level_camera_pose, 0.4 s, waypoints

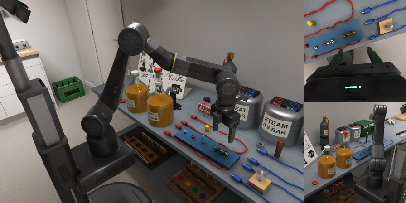R 249 537 646, 5 100 3, 43 0 -90, 76. Base. Camera 714, -4 49 87, 100 7 0
R562634411505600503543500410076 B500500500

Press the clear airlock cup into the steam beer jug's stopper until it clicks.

R591645385500600500534500406076
